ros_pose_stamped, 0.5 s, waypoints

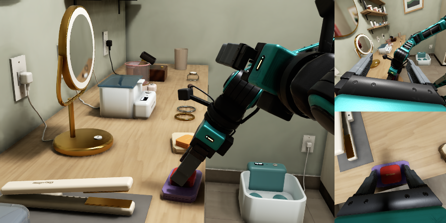R 526 79 45, 51 -7 -86, -13 -99 0, 74. L 419 237 288, 29 -95 -7, -88 -24 -42, 94. Camera 489 755 380, 10 -95 -30, -99 -11 2
right_pose: {position: {x: 0.5260, y: 0.0788, z: 0.0446}, orientation: {x: 0.961, y: -0.063, z: 0.268, w: 0.020}}
right_gripper: {position: 0.0745}
left_pose: {position: {x: 0.4195, y: 0.2371, z: 0.2875}, orientation: {x: 0.480, y: -0.551, z: 0.623, w: 0.278}}
left_gripper: {position: 0.0940}

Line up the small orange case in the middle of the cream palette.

right_pose: {position: {x: 0.5096, y: 0.0125, z: 0.0862}, orientation: {x: 0.955, y: -0.139, z: 0.258, w: 0.037}}
right_gripper: {position: 0.0805}
left_pose: {position: {x: 0.4193, y: 0.2371, z: 0.2876}, orientation: {x: 0.480, y: -0.552, z: 0.623, w: 0.278}}
